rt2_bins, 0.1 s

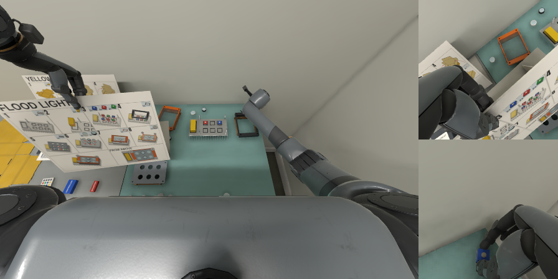R 690 -255 33, 21 25 -94, 59 -80 -8, 6, tips 17 31 123, 25 61 125, 6 44 67, -13 41 60. L 404 385 377, -50 -2 -86, -86 -4 51, 0, tips 17 -37 123, 24 -52 125, 6 -50 125, -14 -42 56. Base. Head 0 62. Camera 116 1 689, 47 0 -88, 0 -100 0

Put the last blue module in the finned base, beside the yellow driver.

0 124 134 143 119 129 156 255 128 128 128 128 128 128 128 128 128 128 128 128 128 128 128 128 128 128 255 128 128 128 128 128 128 128 128 128 128 128 128 128 128 128 128 128
